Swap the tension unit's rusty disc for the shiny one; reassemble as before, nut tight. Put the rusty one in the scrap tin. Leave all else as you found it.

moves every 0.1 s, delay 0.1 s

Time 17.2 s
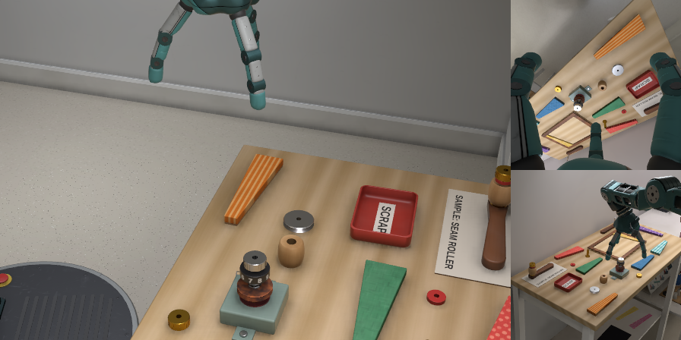C534 R489619481500600500600500504148t500416653i573542653m427542653e456541519

hold
R500497500
R500491500e500491500
R500485500e500485500
R500484500e499485501
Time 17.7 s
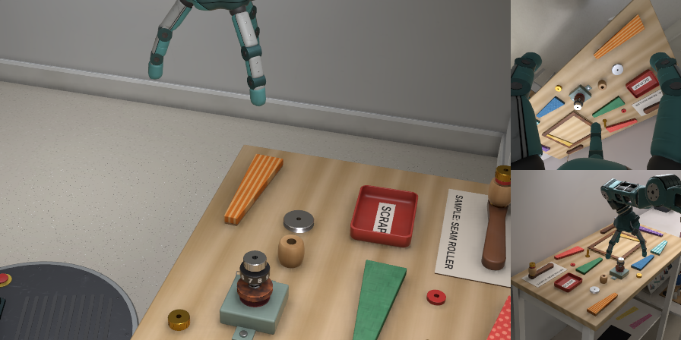C534 R489616481500600500600500504148t500416653i573542653m427542653e456540519

R499491501
hold
R500500500
hold
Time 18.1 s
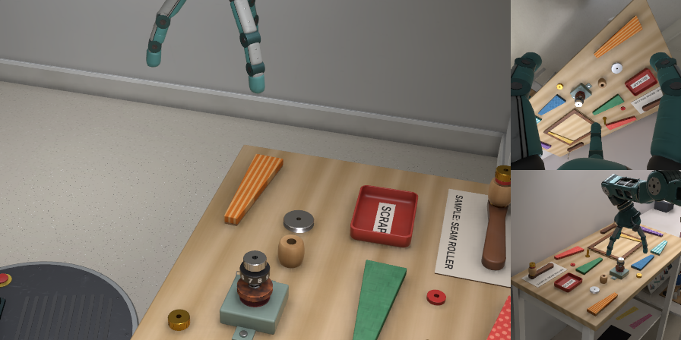C534 R488613481500600500600500504148t500416653i573542653m427542653e456535519

hold
R504507501500490500500t500501500i499500500m501500500
R509516502500479500500t500507500i494497500m506497500
R514527506500468500500t500512500i490494500m510494500
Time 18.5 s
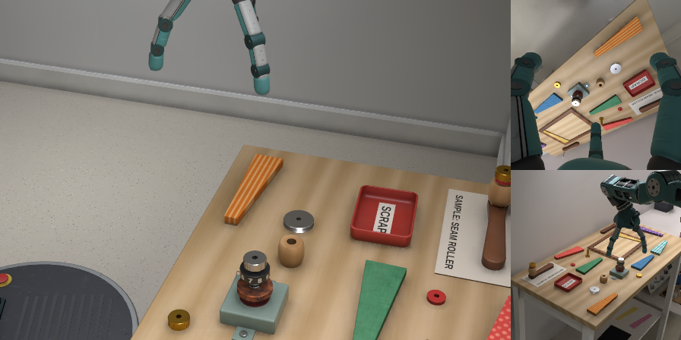C534 R490615481500600500599500513148t500417653i572542653m428542653e456536520

R514526506500468500500t500511500i490494500m510494500
R509516505500480500500t500508500i491495500m509495500
Rt500505500i491495500m509495500
Rt500505500i491495500m509495500
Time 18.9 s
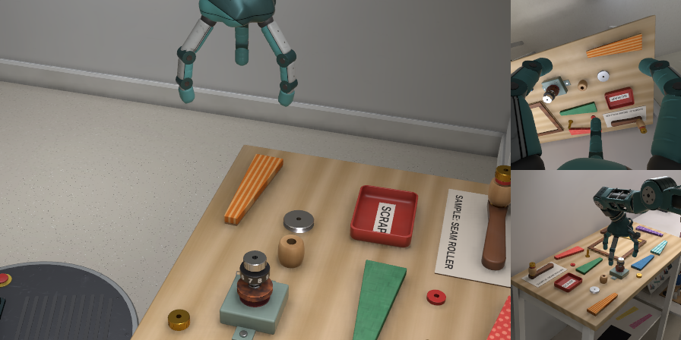C534 R494623483499600501589500546122t500430653i560534653m440534653e459541524

Rt500506500i491495500m509495500
Rt500507500i491495500m509495500
Rt500508500i490494500m510494500
Rt500508500i490494500m510494500
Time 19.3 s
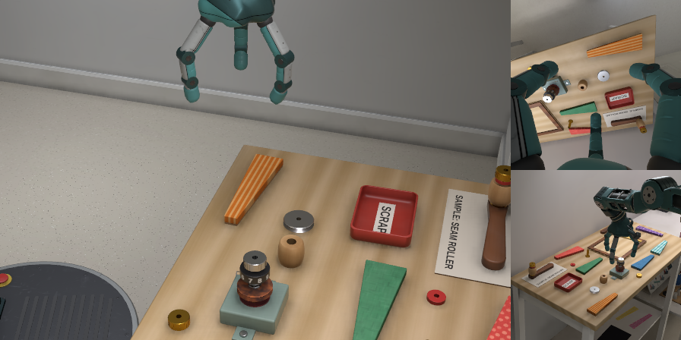C534 R494623483500600501589500546100t500438653i549528653m451528653e459540524

Rt500508500i490494500m510494500
R500500500t500508500i490494500m510494500
Rt500508500i489494500m511494500
Rt500509500i489494500m511494500
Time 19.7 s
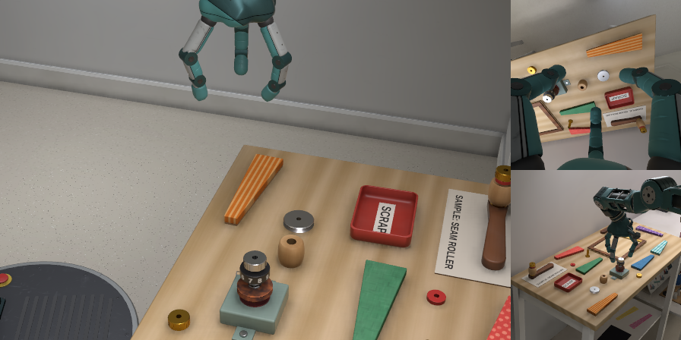C534 R494623483500600500589500546075t500448653i537521653m463521653e459540524

Rt500512500i495497500m505497500
Rt500512500i495497500m505497500
Rt500513500
Rt500502499i495497499m505497499
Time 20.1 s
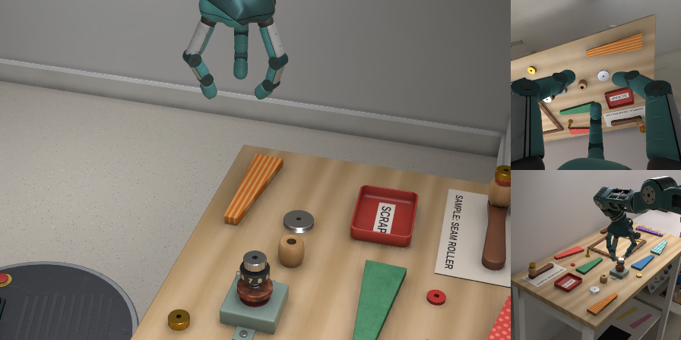C534 R494623483500600500589500546053t500462653i529516653m471516653e459540524

Rt500505498i491495497m509495497
Rt500501500i499499500m501499500
Rt500506499i497498499m503498499
R502502501500498500500t500500501i504502501m496502501
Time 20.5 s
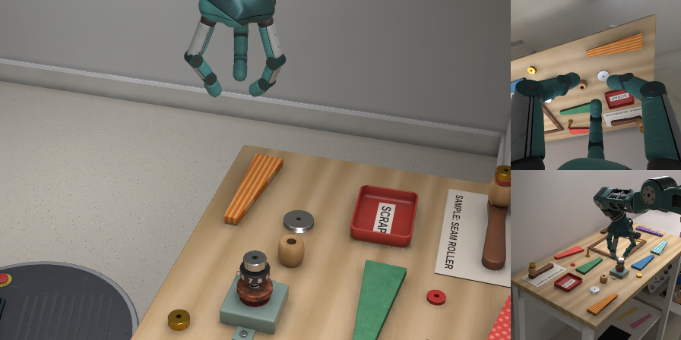C534 R494623483500600500589500546041t500467652i523513652m477513652e459540524

R504505503500497500500t500502501
R506508505500495500500t500501501
R508510506500493500500e497525510
R509512508500491499500e498532510
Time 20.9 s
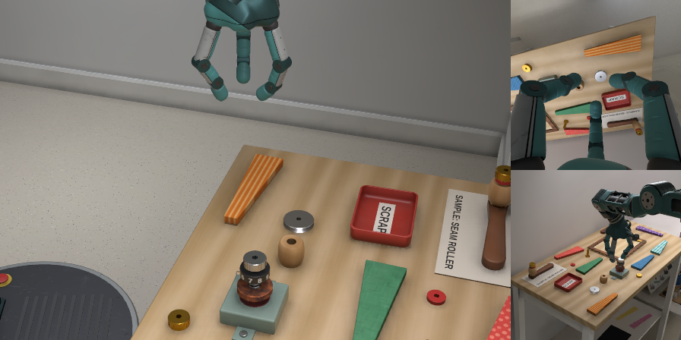C534 R496625484500600500586500550044t500469653i526515652m474515652e459544526

R508515511500490499500e496535513
R506515513500490499500e495536514
R504515515500489500500e492537516
R502514517500488500500
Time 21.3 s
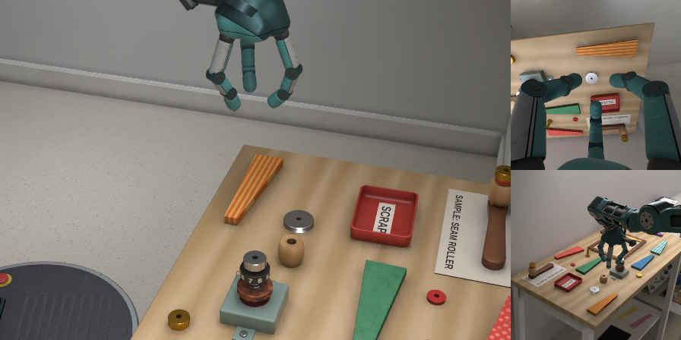C534 R499631488501600501579499562044t500470653i526515652m474515652e457557531

R500514519500488500500
R497513519500489499500
R494511520500489500500
R491509519500489500500
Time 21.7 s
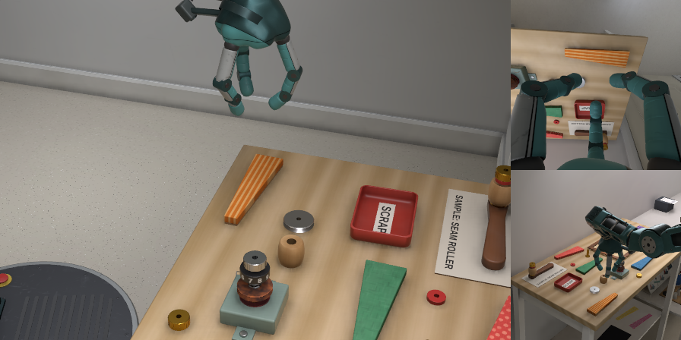C534 R498636496501600501567499574044t500470653i526515652m474515652e452572538

R490507518499490500500
R490505517499492500500
R490504514500494500500
R492503511500495500500
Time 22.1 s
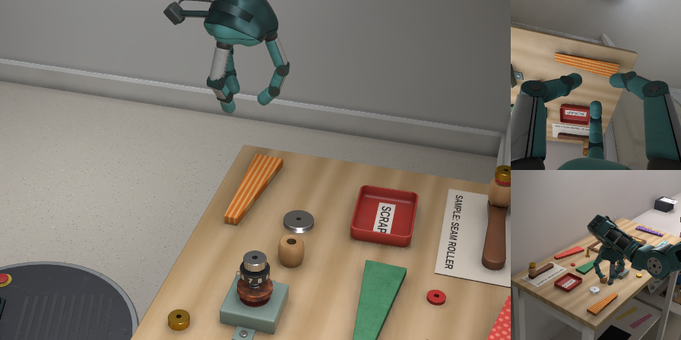C534 R494639503500600500557500582044t500470653i526515652m474515652e445585545

R494502508500496501500
R497501504
hold
R500500500
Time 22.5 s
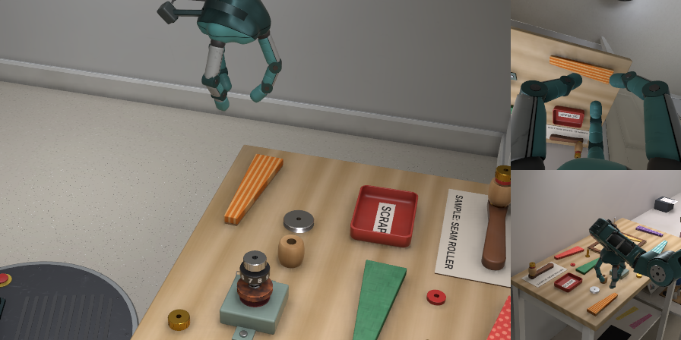C534 R492640506500600500553500585044t500470653i526515652m474515652e441589547

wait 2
B501500499
B506500492
B516500479
R501501499 B528499463
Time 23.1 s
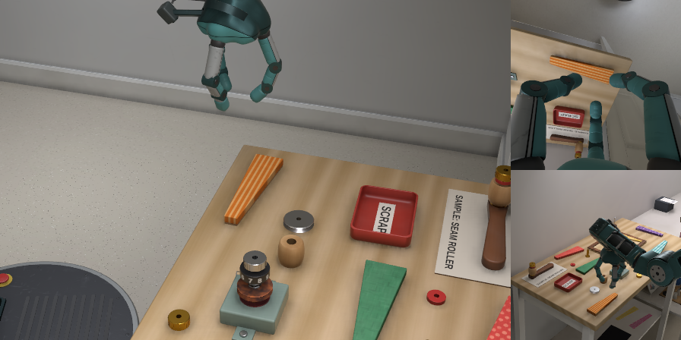C534 R492640506500600500554500584044t500470653i526515652m474515652e442589547

B539498449
R504502498 B548497438
R503502498 B555497431
B559496426
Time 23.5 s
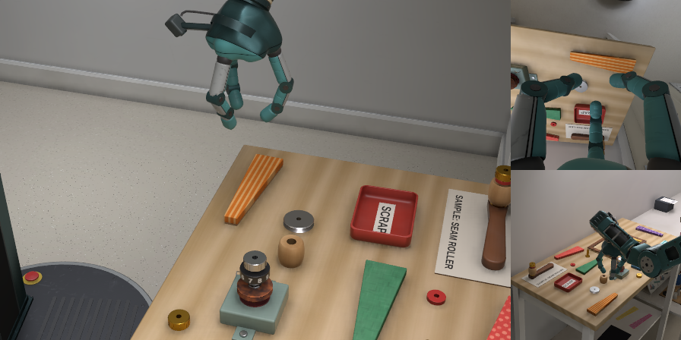C534 R497640489500600500564500576044t500470653i526515652m474515652e453589537

B561496422
B561496421
B559496425
R499500499 B555496430
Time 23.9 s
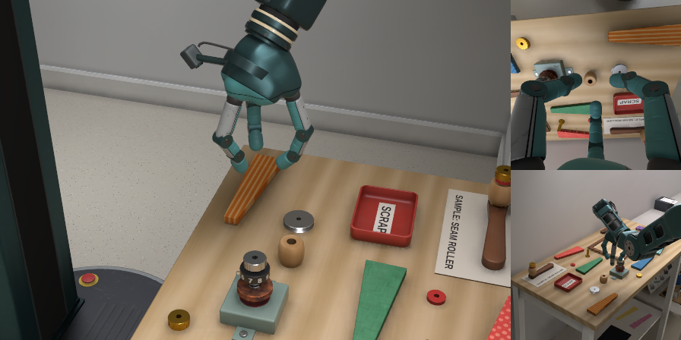C534 R501640462500600500579500561044t500470653i526515652m474515652e468589518

B548497439
B539498451
R498499502 B529499464
R498498503 B518499478
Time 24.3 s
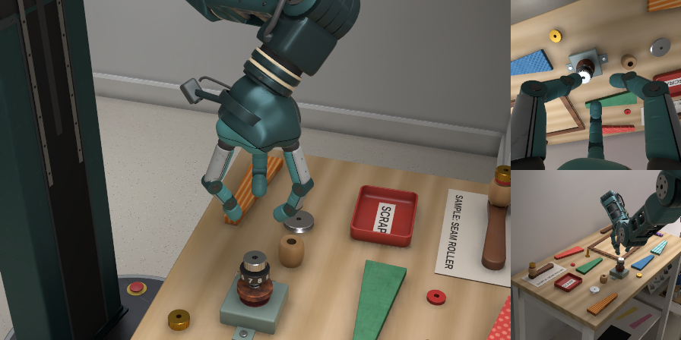C534 R500640438499600500589500545044t500470653i526515652m474515652e477589500

R499498503
R500498503
hold
R499499501
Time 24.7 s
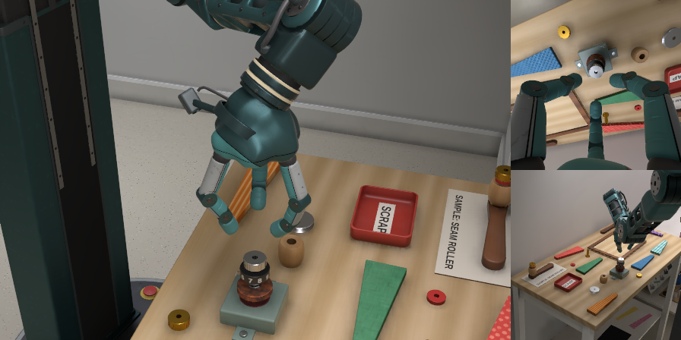C534 R499640433500600500591500542044t500470653i526515652m474515652e479589496

hold
hold
hold
hold
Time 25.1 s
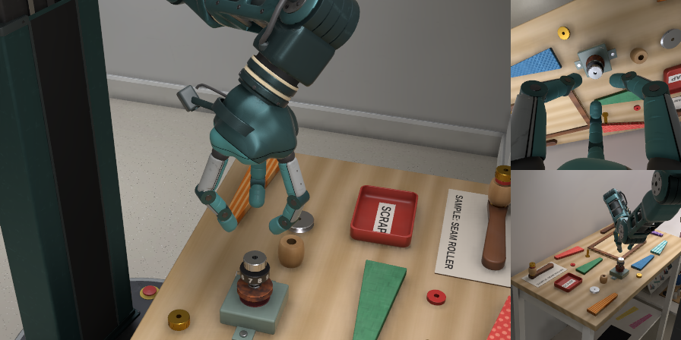C534 R499640434500600500591500542044t500470653i526515652m474515652e479589496

hold
R499505500500507498500t500502499
R500511500501516497500t500505499i495497499m505497499
R500518499502524495500t500502500i499499500m501499500
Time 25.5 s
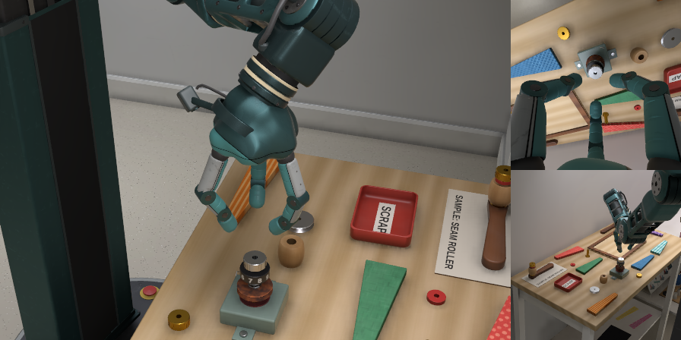C534 R499640434501600500592499539043t500470653i526515652m474515652e479589496

R500521498502529494500t500503499i496498499m504498499
R499520499501528494500t500499501i501501501m499501501
R498517500500525495500
R499516501499521497500
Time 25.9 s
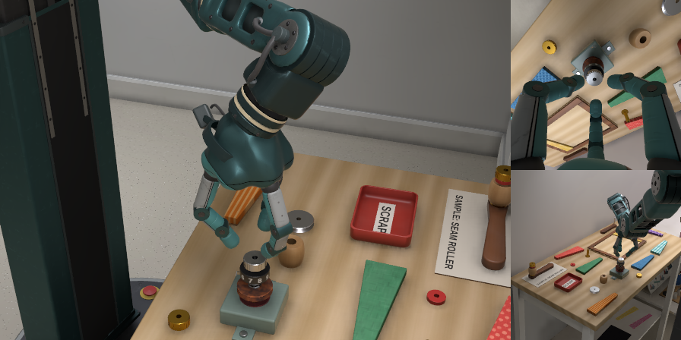C534 R499648433508600501600492503037t500473652i523513652m477513652e479584490

R500516501500518499500t500499500
R501512500500516500500
R501508499500516500500
R500504500500519500500
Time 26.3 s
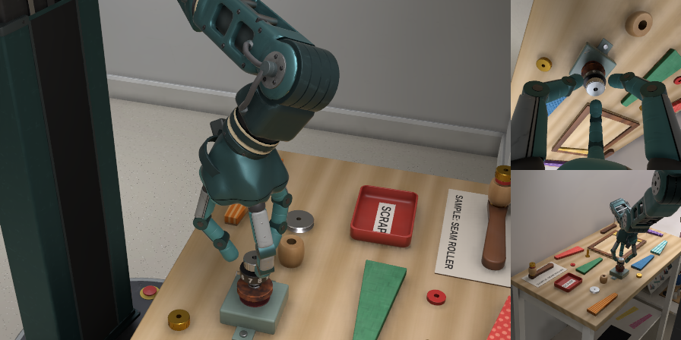C534 R499654434511599498597489479040t500472653i524514653m476514653e479581487

R500501501500522500500
R500499501500523499500
R500499501500521499500
R499500500500513500500
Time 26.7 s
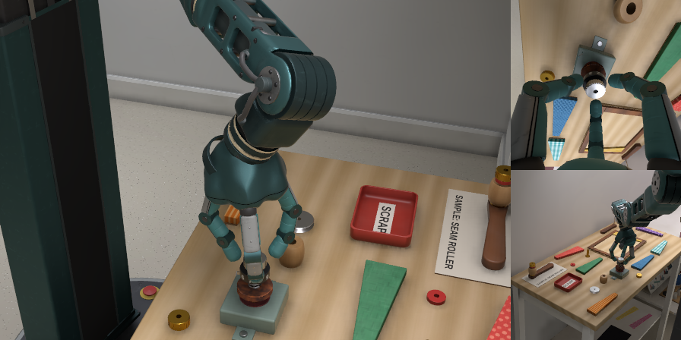C534 R499656433510599494585489449040t500472653i524514653m476514653e479577484

R500500500500505500500
R500500500
hold
Rt500503500i497498500m503498500
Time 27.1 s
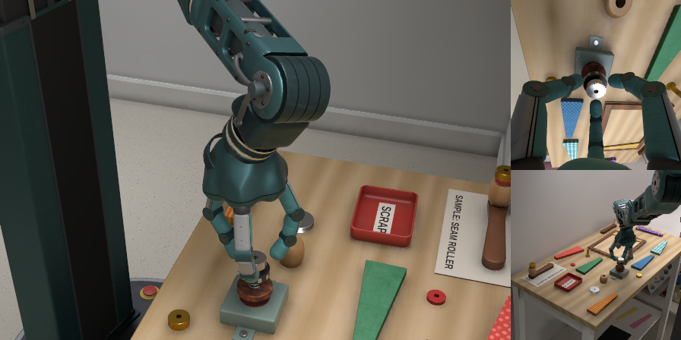C534 R499656433509599493579489439040t500472653i524514653m476514653e479576483

Rt500506500i495497500m505497500
hold
Rt500506500i495497500m505497500
Rt500506500i495497500m505497500
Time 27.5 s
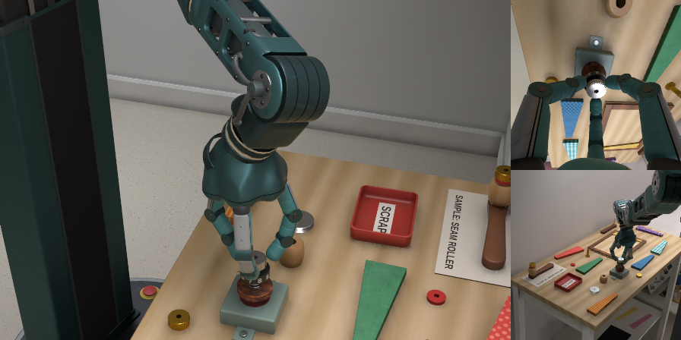C534 R499655433509599493579489440030t500477653i520512653m480512653e479576483

Rt500506500i495497500m505497500
Rt500501499i498499499m502499499
Rt500515492i480488488m520488488
Rt500530481i464479471m536479471
Rt500538472i455474455m545474455
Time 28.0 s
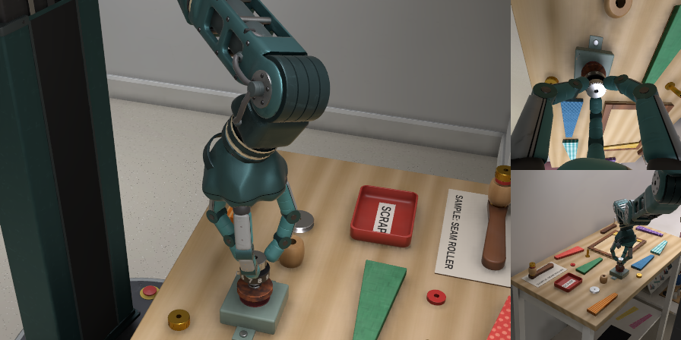C534 R499655433509599493579489440024t500480653i518510653m482510653e479576483

R500499500500496500500i457475456m543475456
R500499500500477500500i457475457m543475457
R500500499500455501500
R501500499500442503500t500537473
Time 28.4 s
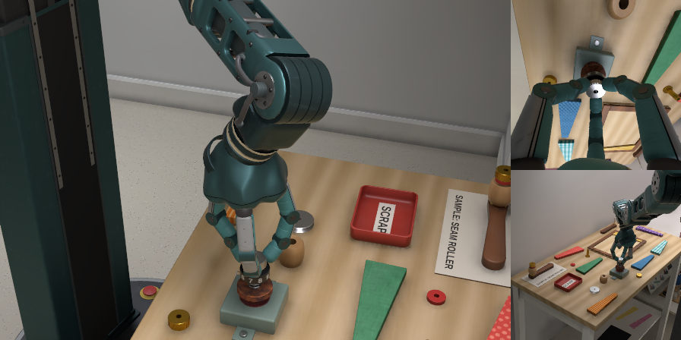C534 R499656433510599495585489449019t500482651i516509652m484509652e479577483

R501500499499440504500
R501500500499440505500
R501500500498440505500
R501501500497440504500
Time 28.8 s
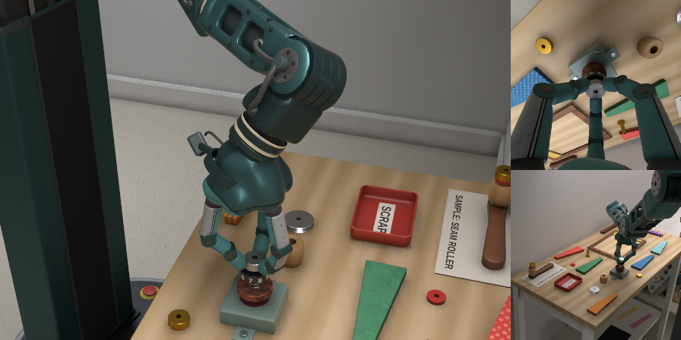C534 R499656433506600502596494529019t500482652i516509652m485509652e479587493

R501500501497440503500
R501500501497440502500i458475458m542476458
R500501500499441500500
R500500500499442500500
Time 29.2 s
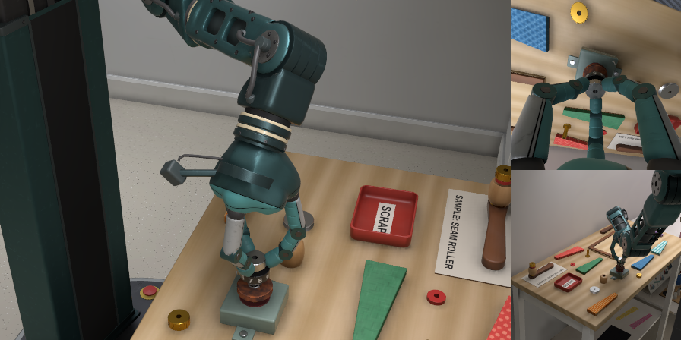C534 R499656433500600501542499591019t500482652i515509651m485509651e472598505

R500500500499445500500
R500500499499463500500
R500500499499484499500i458475459m541476460
hold
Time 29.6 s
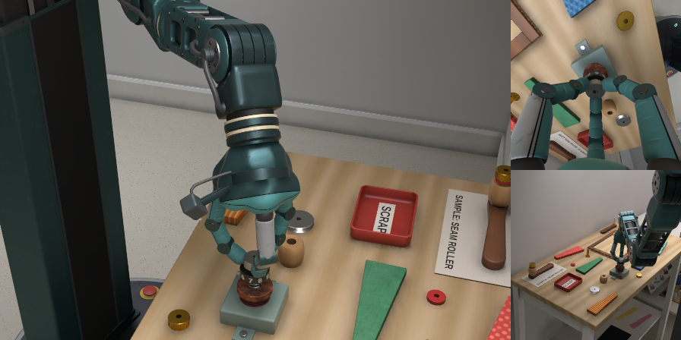C534 R499656433500600500473500596019t500482652i515509651m485509651e465602509

hold
Rt500532480i464478470m536479470
Rt500513494i484490491m516491491
Rt500499500i500500501m500500501
Rt500499500i501500500m499500500
Rt500499500i501500500m499500500
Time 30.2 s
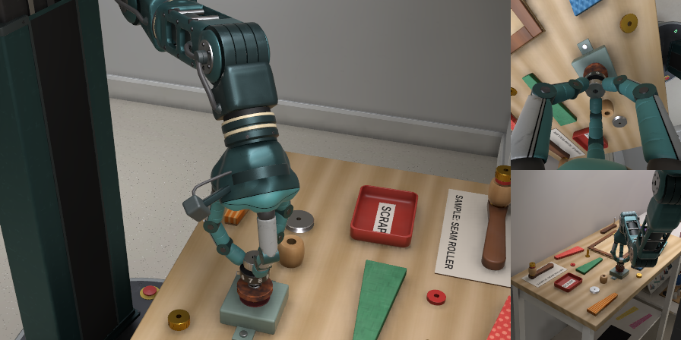C534 R499656433500600500469501595022t500481652i516510652m484509652e465602509

Rt500498499i500500499m499500499
Rt500495499i503502499m496502499
Rt500493500i506503500m493504500
Rt500495501i507504500
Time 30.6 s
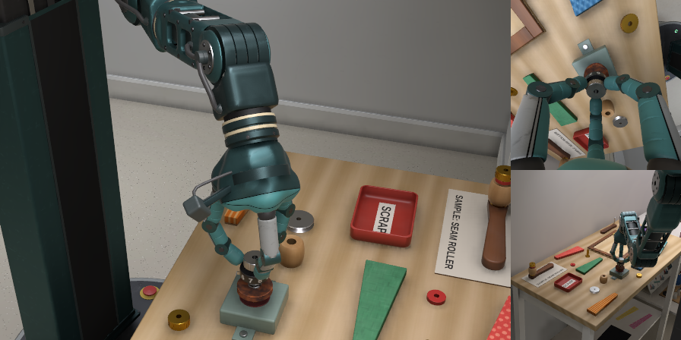C534 R499656433501600499470501595029t500476651i520511652m481511651e465602509

Ri504502501m496502501
R500500501500502500500
R500500501501519500500
R500500501501540500500
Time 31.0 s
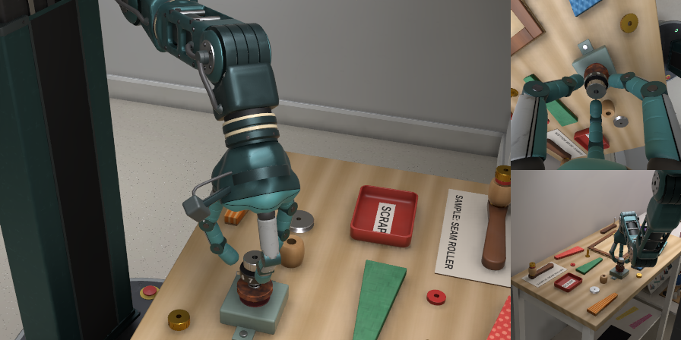C534 R499656433500600500473501596040t500472653i525514653m476514652e465602509

R501500500500554501500
R501500499500559501500
R501500499501561500500
R500499499502561498500
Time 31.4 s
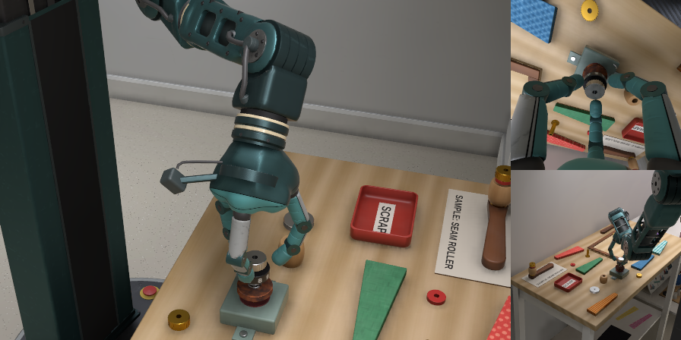C534 R499656433500600501546499589040t500472653i525514653m476514652e471599506

R500499499502561497500
R499499499502561496500
R499499500502561495500
R499499500501561494500
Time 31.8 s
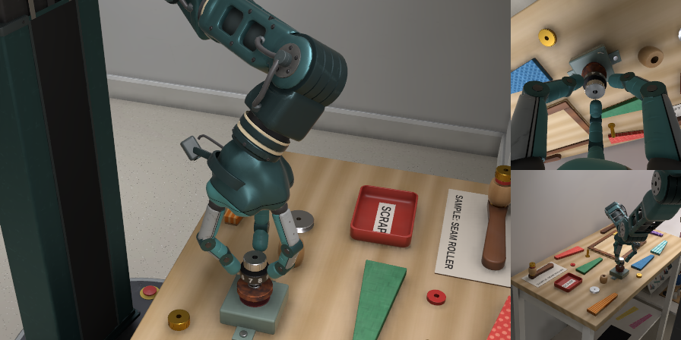C534 R499656433506600501597494523040t500472653i525514653m476514652e479588494

R499499500500561496500
R500499500500561498500
R500499500500561499500
R500500501500561500500
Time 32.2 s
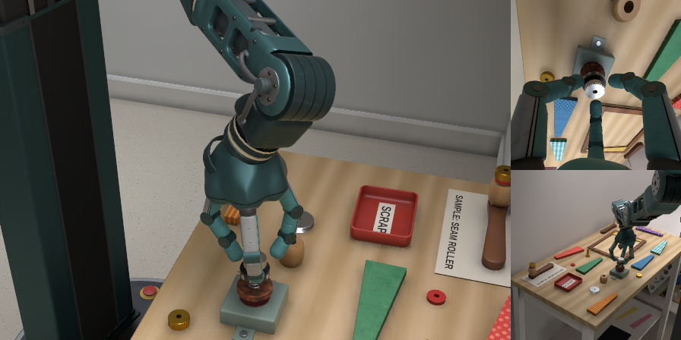C534 R500656433509599493580489442040t500473653i525514653m476514652e480577484

R500500501500561500500
R500499500500561500500
R500500500500561500500
R500500500501561499500
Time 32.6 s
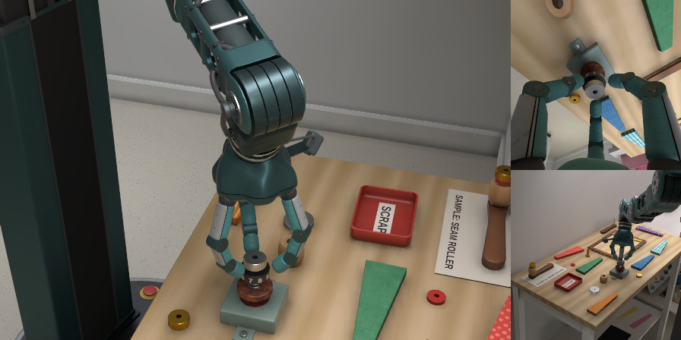C534 R500655433501599488508488401040t500472653i525514653m476514652e476573479

R500501500502561498500
R500500500503561498500
R500500500504560497500
R499501500503560495500
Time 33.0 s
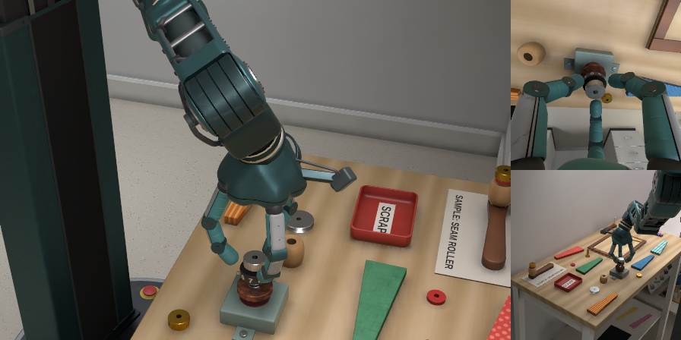C534 R500656433494600494430492429040t500472653i525514653m476514652e470582484

R499501500502561494500
R499501501501561495500
R499500501500561496500
R500500501500561498500
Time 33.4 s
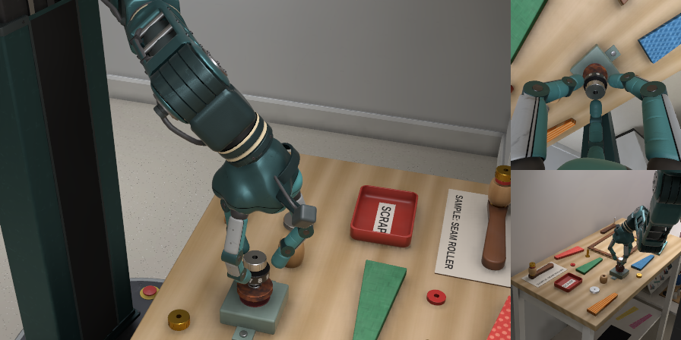C534 R499656433499600500400499507040t500472653i525514653m476514652e463594495

R501500501500559500500
R501500501500557500500
R501500500499544500500
R501500500499523500500
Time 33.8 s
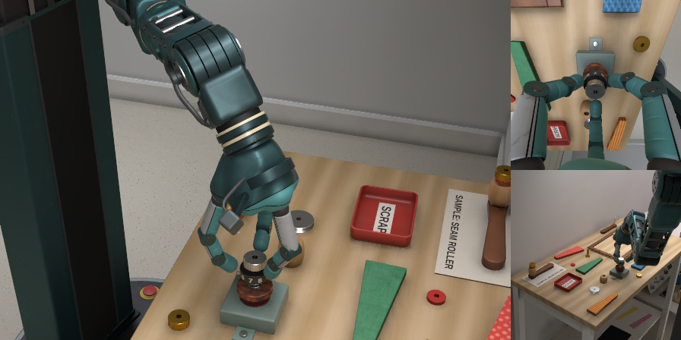C534 R499656433500600501437500577040t500473653i525514653m476514652e462601507

R501500500
hold
R500500500500500500500
hold
hold
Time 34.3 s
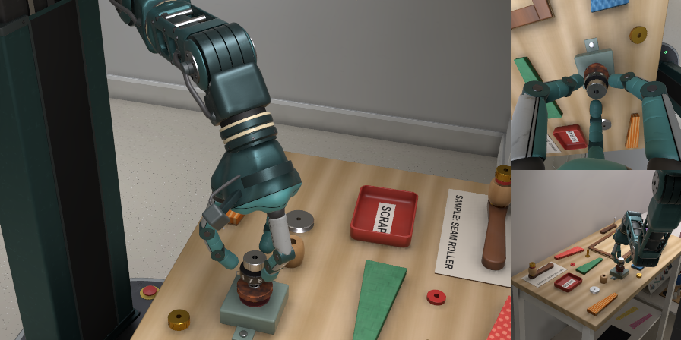C534 R499656433500600500446500584040t500473653i525514653m476514652e463602508

Rt500505500i495497500m504498500
hold
Rt500505500i495497500m504497500
Rt500505500i495497500m504497500
Rt500505500i495497500m504497500
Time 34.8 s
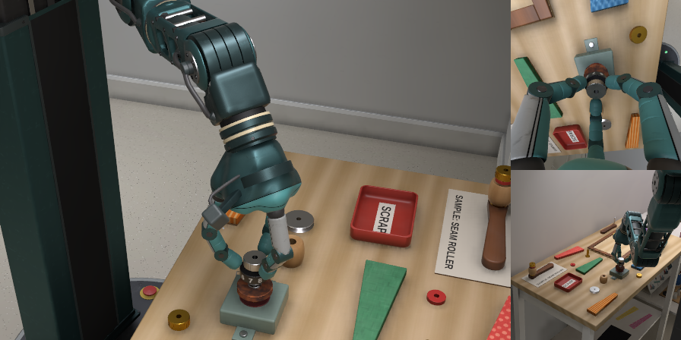C534 R499656433500600500446500584030t500477653i520512653m479512652e463602508

Rt500505500i495497500m504497500
Rt500500499i499500499m505497500
Rt500506497i492495496m506496497
Rt500518491i478487487m520489488
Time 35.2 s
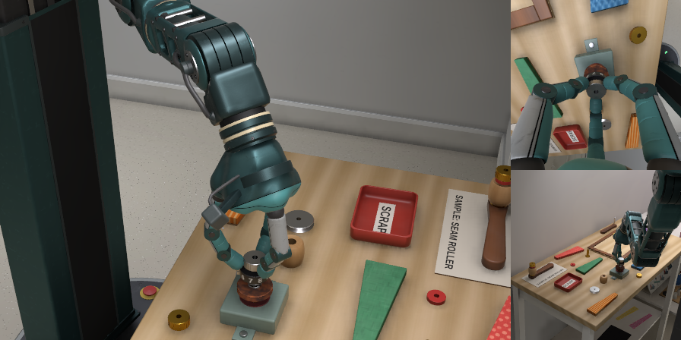C534 R499656433500600500446500584024t500480653i518510653m483510653e463602508

Rt500523488i472483481m525485482
R500500501500488500500m525486483
R500500501500468500500t500521489i473484482
R500500501500451500500t500522488i472484481m526485482
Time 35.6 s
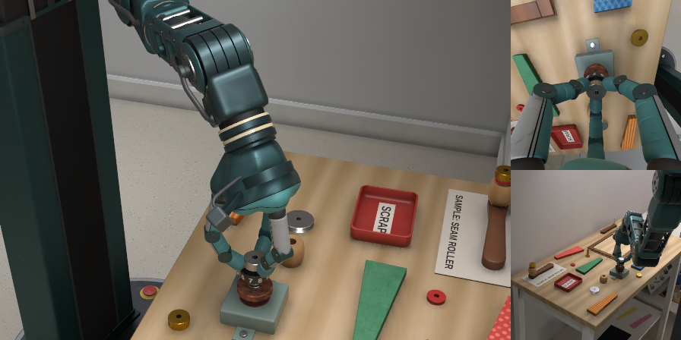C534 R499656433500600500437500578020t500482652i516509652m484509652e463602508

R499499501501442500500t500525486i469482478m529483479
R499499501501439501500t500527484i467480474m532481475
R500499501501439502500t500529482i465480472m533481473
R500499501500439503500t500528483
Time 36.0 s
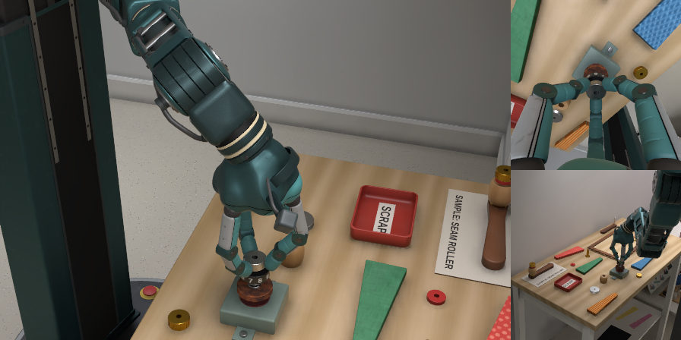C534 R499656433499600500400499509020t500482652i516509652m484509652e462597499

R500498501499439504500
R500498501497439505500
R499498501496439505500
R499498501496439503500
